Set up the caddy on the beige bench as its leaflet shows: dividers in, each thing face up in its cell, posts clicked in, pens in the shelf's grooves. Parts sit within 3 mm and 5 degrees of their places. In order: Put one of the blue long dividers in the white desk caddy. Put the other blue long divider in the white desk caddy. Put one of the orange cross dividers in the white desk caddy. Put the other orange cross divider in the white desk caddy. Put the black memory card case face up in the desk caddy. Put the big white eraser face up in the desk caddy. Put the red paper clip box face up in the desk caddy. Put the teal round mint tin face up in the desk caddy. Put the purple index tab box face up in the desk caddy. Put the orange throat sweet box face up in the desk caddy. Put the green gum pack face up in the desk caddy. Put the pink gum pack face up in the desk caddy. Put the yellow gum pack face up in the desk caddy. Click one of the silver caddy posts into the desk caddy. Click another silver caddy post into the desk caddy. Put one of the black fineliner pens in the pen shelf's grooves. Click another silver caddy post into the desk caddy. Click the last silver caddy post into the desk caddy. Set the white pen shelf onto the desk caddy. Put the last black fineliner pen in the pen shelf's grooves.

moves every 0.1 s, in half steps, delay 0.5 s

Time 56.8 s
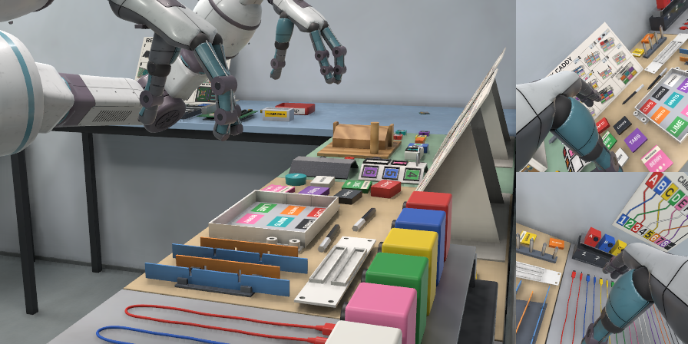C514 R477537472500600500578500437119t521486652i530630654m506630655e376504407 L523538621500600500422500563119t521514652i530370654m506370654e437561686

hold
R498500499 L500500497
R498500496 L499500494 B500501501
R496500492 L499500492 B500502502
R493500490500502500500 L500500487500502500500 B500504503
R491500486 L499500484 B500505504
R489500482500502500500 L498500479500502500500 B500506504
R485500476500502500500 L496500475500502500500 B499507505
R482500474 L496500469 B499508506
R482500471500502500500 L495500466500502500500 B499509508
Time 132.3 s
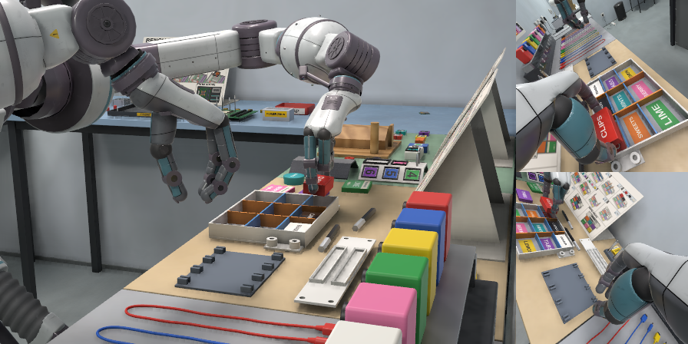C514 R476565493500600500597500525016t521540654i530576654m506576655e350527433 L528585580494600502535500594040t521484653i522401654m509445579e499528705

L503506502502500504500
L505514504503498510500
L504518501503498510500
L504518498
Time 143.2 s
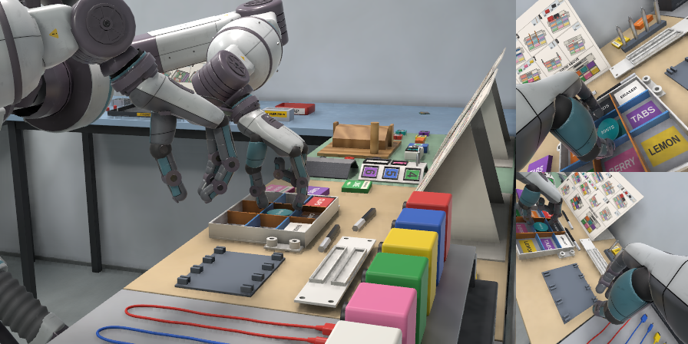C514 R476565493500600500597500525016t521540654i530576654m506576655e350527433 L509591567503600498407503536029t522477653i522409655m509444578e503516691

L500498500m500500504
L502486501
L504472508
L512466531496500502500e480500550
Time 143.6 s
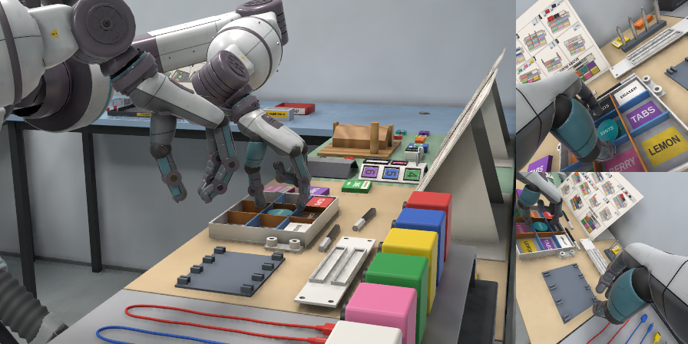C514 R476565493500600500597500525016t521540654i530576654m506576655e350527433 L509591567503600498407503536036t521481653i522403655m509446587e503516691

L522470561493502502500e464516588
L533484590491504506500
L540496604488506506500
L542504611487504508500e418544636
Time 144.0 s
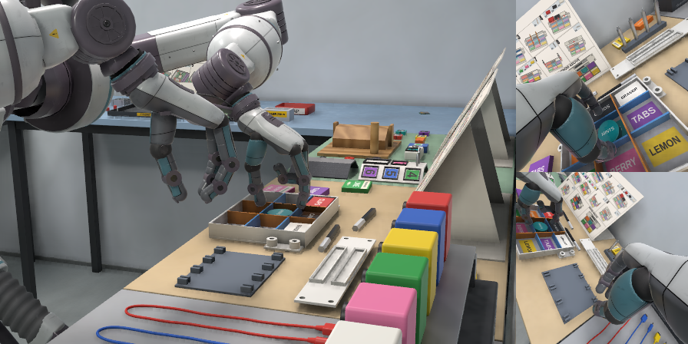C514 R476565493500600500597500525016t521540654i530576654m506576655e350527433 L509590568503600498407503536037t522481653i522403655m509446592e503515691

L542506611487504508500e412548629
L543506609487504508500e407548618
L541506605487504508500e408546603
L535516596490504507500
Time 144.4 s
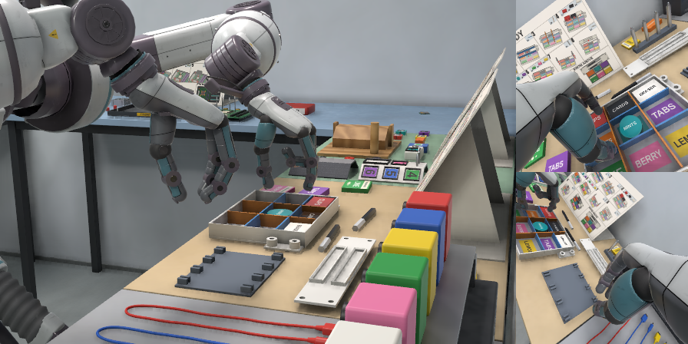C514 R476565493500600500597499525016t521540654i530576654m506576655e350527433 L514585580501600493407503538037t522481653i522403655m509446593e497517706

L530526580491504506500
L519536549
L509536522
L503522502
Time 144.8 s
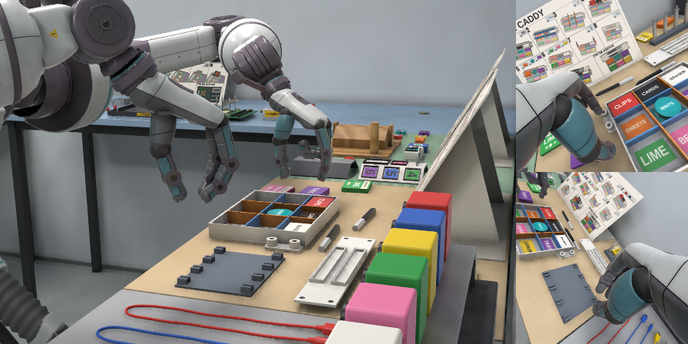C514 R476565493501600500597499525016t521540654i530576654m506576655e350527433 L522586602495599484409502541037t522481653i522403655m509446593e480526733

L501508498
L498500499
hold
hold
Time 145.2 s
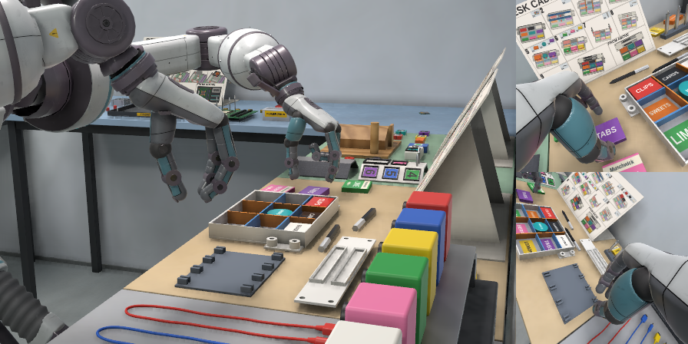C514 R476565493500600500597500525016t521540654i530576654m506576655e350527433 L527591615492597479410501543037t522481653i522403655m509446593e466532746

L500516500
L500528500
L500532500
L500524500
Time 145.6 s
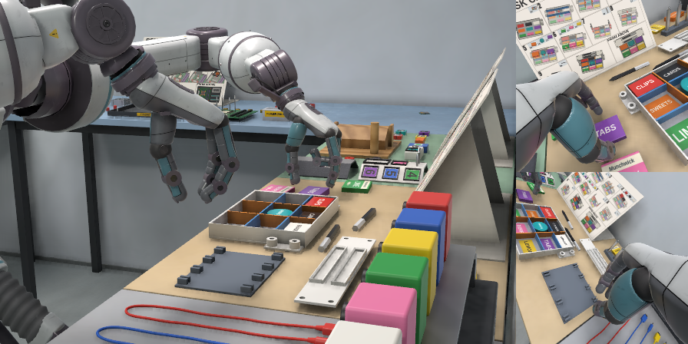C514 R476565493500600500597500525016t521540654i530576654m506576655e350527433 L527593615492598479409501542037t522481653i522403655m509446593e466533746

L500514500
hold
L500506500
hold
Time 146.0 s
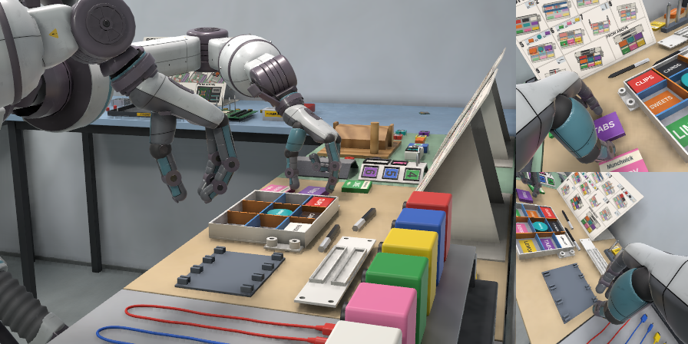C514 R476565493500600500597500525016t521540654i530576654m506576655e350527433 L527596615492598480409501542037t522481653i522403655m509446593e466534746

hold
Rt500498500i500503501
Rt500487502i499516503m500491493
Rt499469503i496534503m501478471
Rt500457500i494545499m502481453
Rt501463498i493534496m502489454
